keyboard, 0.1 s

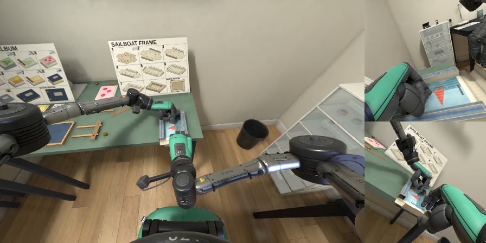R -28 439 238, -5 88 47, -8 -48 88, 23, tips 15 28 124, 21 65 125, 4 66 125, -12 67 122, -27 68 110. L -42 473 389, 43 87 -24, -88 35 -30, 0, tips 21 -44 80, 19 -39 120, 6 -44 74, -10 -40 66, -22 -39 60. Base. Head 1 41. Camera 491, 0 77 63, 100 0 0

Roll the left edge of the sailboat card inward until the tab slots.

R> f4 s6 i5 j1 L> s5 index 0 -4 1
